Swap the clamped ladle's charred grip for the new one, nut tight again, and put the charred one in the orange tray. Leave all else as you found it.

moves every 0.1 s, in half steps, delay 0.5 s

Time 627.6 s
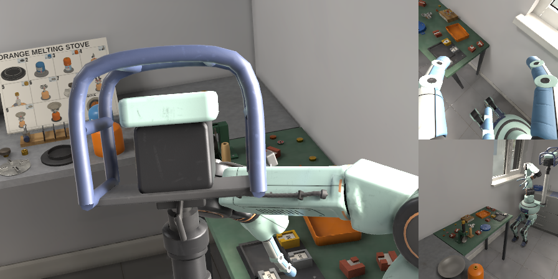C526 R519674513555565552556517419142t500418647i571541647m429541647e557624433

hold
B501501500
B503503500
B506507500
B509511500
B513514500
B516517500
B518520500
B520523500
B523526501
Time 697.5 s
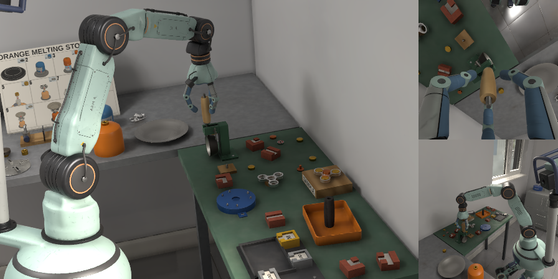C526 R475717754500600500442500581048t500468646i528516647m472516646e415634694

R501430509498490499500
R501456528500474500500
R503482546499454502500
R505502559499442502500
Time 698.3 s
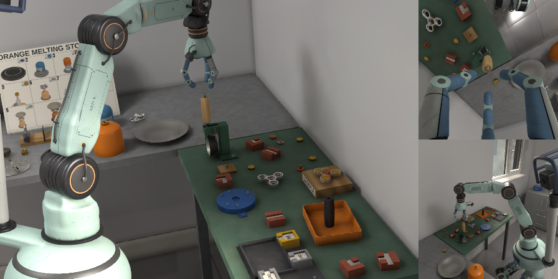C526 R475697758500600500431500572048t500468646i528516647m472516646e415633693

R504518561502438501500
R505528559500442500500
R504540554500446500500
R502556549502452501500
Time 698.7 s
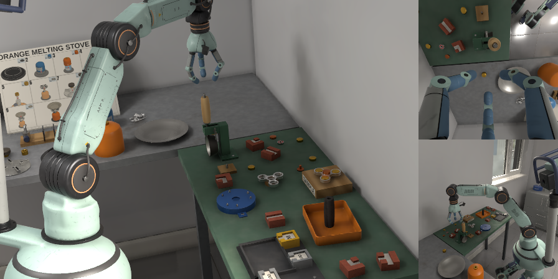C526 R476698772500600499405500532048t500468646i528516647m472516646e421642703

R503568541503458499500
R504580537503462499500
R503590535500466500500
R503596533500470500500
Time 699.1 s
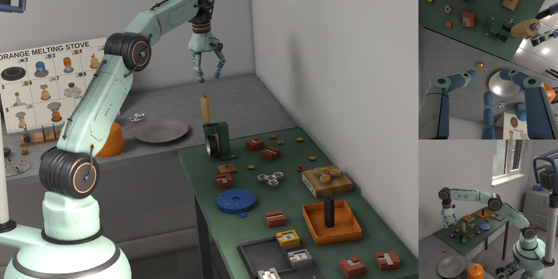C526 R477705786500600499402499481048t500468646i528516647m472516646e427657717

R503596529500472500500
R502592520502480501500
R500586513503488499500
R500564506
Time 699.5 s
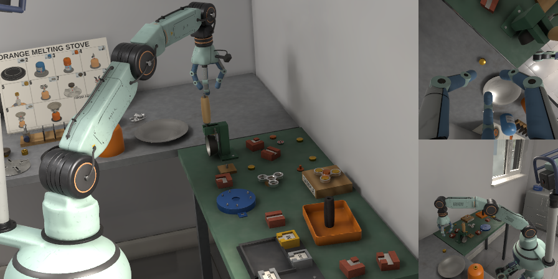C526 R477722795500600500412500453048t500468646i528516647m472516646e429666723

R499544502
R500526500
R501514498
R500504500500500500500
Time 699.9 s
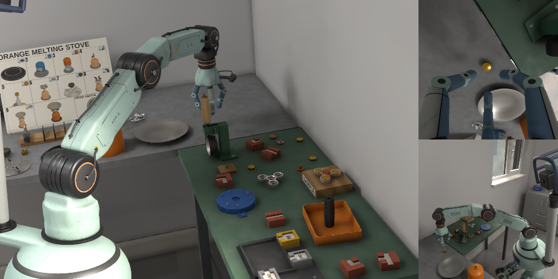C526 R477740799499600500419499441048t500468646i528516647m472516646e431672726

hold
R500500500
hold
hold
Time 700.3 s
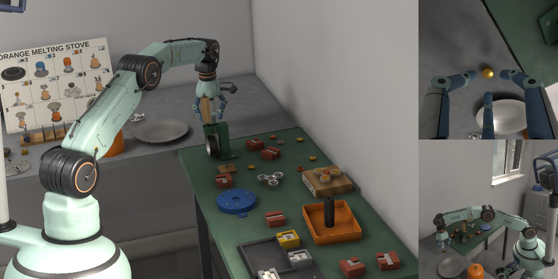C526 R477749800500600500420500440048t500468646i528516647m472516646e431674727

R502512501
R502526501t500504500i496498500m503498500
R502536501
R501540503
R501532503t500504499i493496498m506497498
R500520500t500499500i499499499m501500500
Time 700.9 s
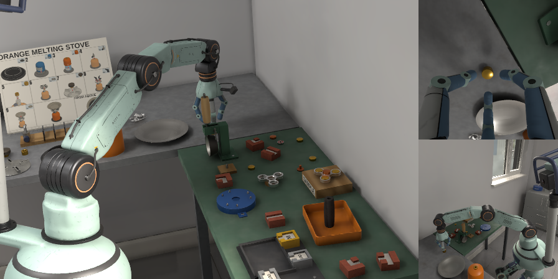C526 R477749800500600500420500440048t500468646i528516647m472516646e431674727

Rt500505499i493496497m507496498
Rt500499501i503501501m498501501
R500500500
Rt500508501i494496502m507496501
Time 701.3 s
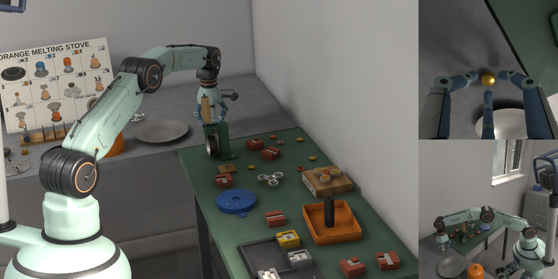C526 R478757800500600500420500440041t500471646i524514647m475514646e432678728

Rt500511501i491495501
Rt500512500i490495500m510494500
Rt500502498i496498497m504498498
Rt500507495i488493492m511494493
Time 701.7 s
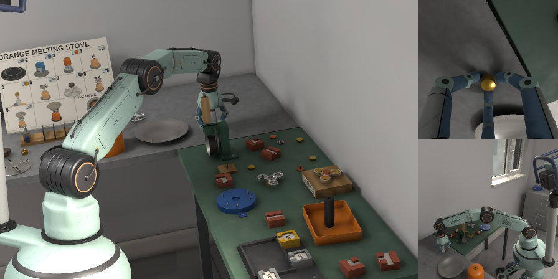C526 R478759800500600500420500440034t500474646i521512645m479512646e432678728

Rt500513491i481489487m518489487
Rt500514492m519489488
hold
Rt500514493i481490489
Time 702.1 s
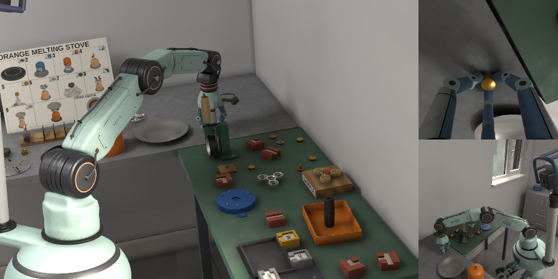C526 R478759800500600500420500440023t500481648i517510648m482510647e432678728

Ri481490488m519490489
Rt500515493i480489488m519489488
Rm520489488
Rt500515492i480489487
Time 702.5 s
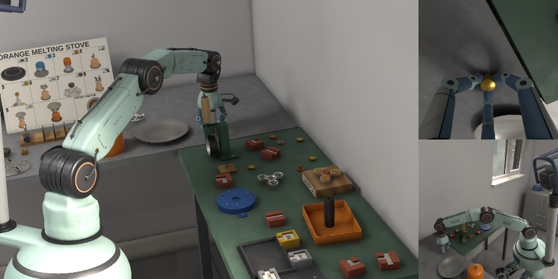C526 R478759800500600500420500440021t500481645i516509646m484509645e432678728

R500492500
R500478500
R500452500
R500426500
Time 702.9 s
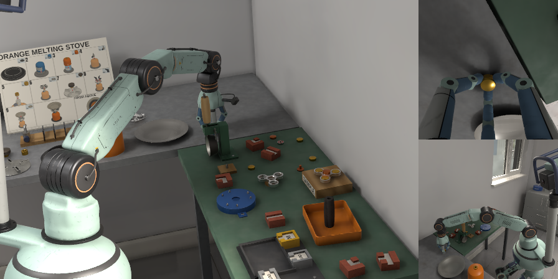C526 R478759800500600500420500440021t500481645i516508645m484509645e432678728

R499408496
R500398489
R498398480500502500500
R497402471
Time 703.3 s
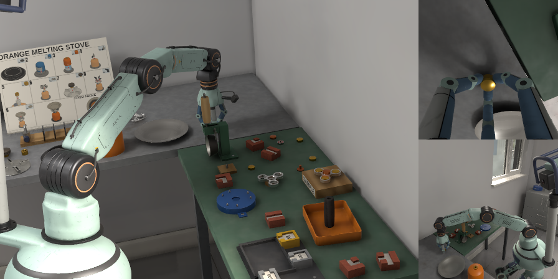C526 R478756800500600500420500440021t500481645i516508645m484509645e431677728

R496402463499504502500
R497406454
R496406450498504499500
R494410449498504499500
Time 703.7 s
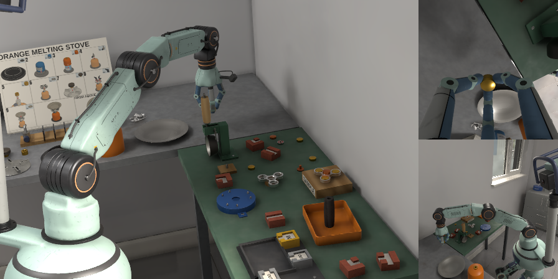C526 R478735798500600500420500440021t500481645i516508645m484509645e430671726

R495418447
R495430441499502502500
R493448434500504500500
R494464426
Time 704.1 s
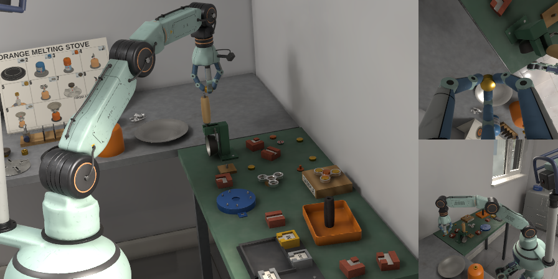C526 R477714790500600500419500442021t500481645i516508645m484509645e428660719

R492478419498502499500
R493490417497502501500
R494498426499502502500
R495504447500502500500
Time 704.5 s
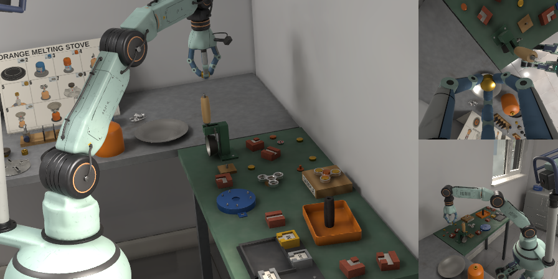C526 R476697778500600500417500444021t500481645i516508645m484509645e425649710

R497508471
R500510489t500515493i480490488m520488487
R501508498
hold
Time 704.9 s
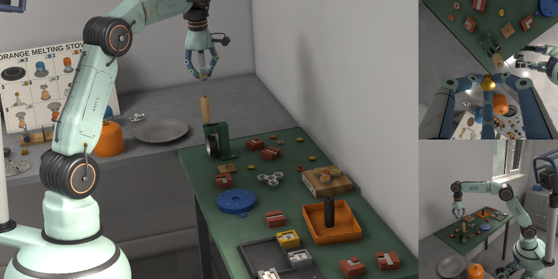C526 R475693760500600500416500445021t500481645i516508645m484509645e417636697

hold
hold
R500506500
R500516500
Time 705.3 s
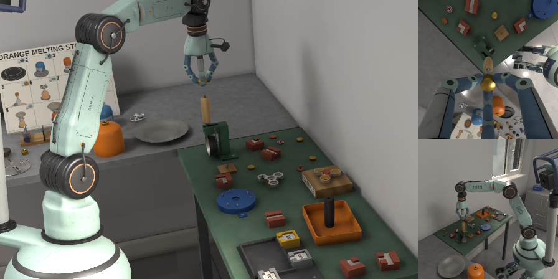C526 R474695754500600500416500446021t500481645i516509645m484509645e414632692

R500526500
R501532498
R501528498
R500520500
R500514500
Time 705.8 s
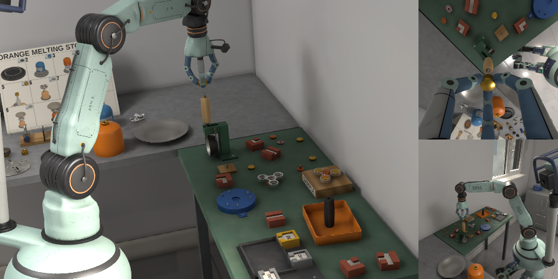C526 R474696754500600500416500446021t500481645i516509645m484509645e414632692

R500512500i481489488m521489487
R500510500
R500506500500502500500
R499504502500516500500
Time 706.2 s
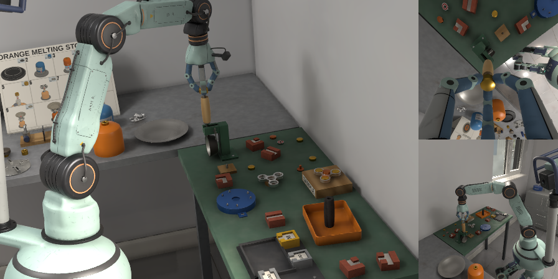C526 R474702754500600500416500446021t500481645i516509645m484509645e414632692

R499506502500534500500
R500506500500564500500
R500504500500594500500m518488488
R500504500499606502500
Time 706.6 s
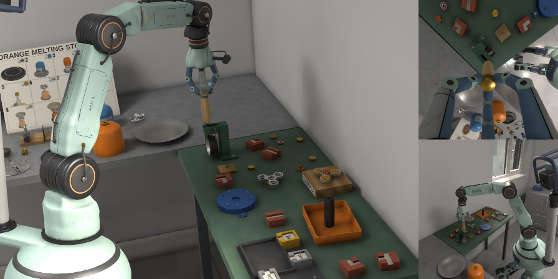C526 R475705754500600500416500446021t500481645i516508645m484509645e414632692

R500504500499610502500
R500504500500610500500
R500504500500610500500
R500504500500608500500
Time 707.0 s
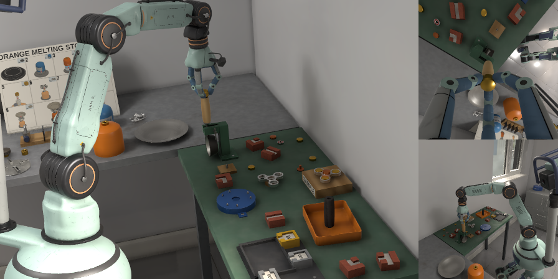C526 R474705754501600500402501479021t500481645i517507645m485509645e414632692

R500504500500610500500i480491489m519488488
R498504499500608500500
R498504499502608501500
R500504500502610501500
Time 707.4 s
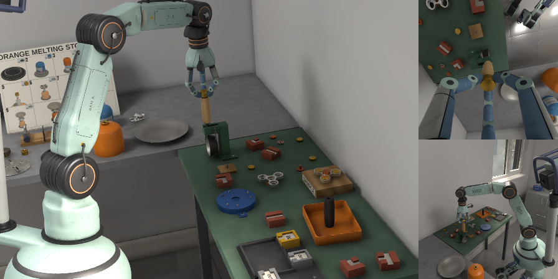C526 R475705754500600500418500557021t500481645i517508645m484509645e414632692

R498504499499610502500
R498504499499608502500
R498504499500608500500
R498504499500610500500
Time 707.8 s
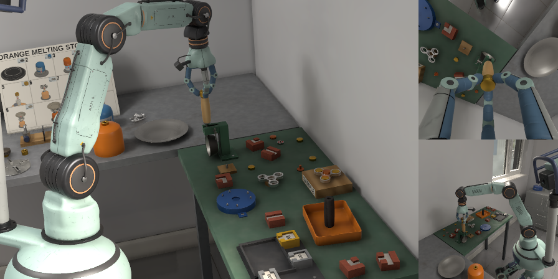C526 R475705754501600500495500600021t500481645i516508645m484509645e414632692

R498504499500608500500
R500504500500610500500
R498504499500610500500
R498504499500608500500
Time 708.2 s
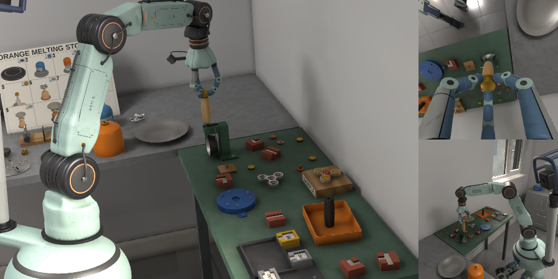C526 R475705754500600500569500572021t500481645i516509645m484509645e414633692

R498504499500608500500
R498504499500610500500m519486488
R498504499500610500500
R499504502500610500500
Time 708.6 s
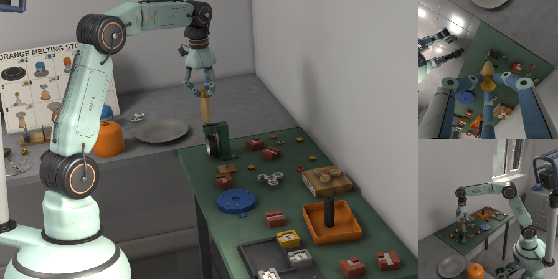C526 R475705754500600500600500509021t500481645i516509645m484509645e414633692

R497504501500610500500
R498504499500610500500
R498504499500608500500
R499504502500608500500
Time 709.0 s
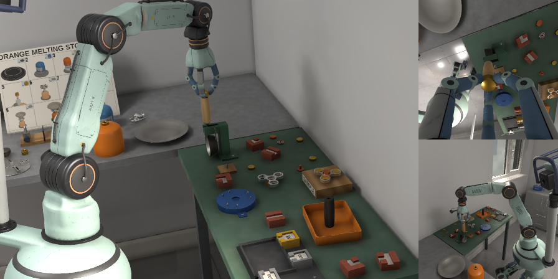C526 R475705754500600500569500427021t500482645i517509645m484509645e414633692

R499502502500600500500
R497502501500566500500
hold
hold
